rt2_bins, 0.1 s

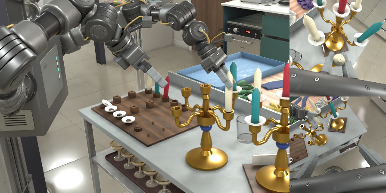R 497 -278 525, 55 30 -78, 39 -92 -8, 110. L 749 -3 380, 54 -25 -80, -43 -90 -1, 23. Camera 542 -1300 889, -6 92 -39, 100 4 -7

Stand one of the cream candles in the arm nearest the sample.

0 128 128 128 128 128 128 0 128 128 124 128 128 128 254
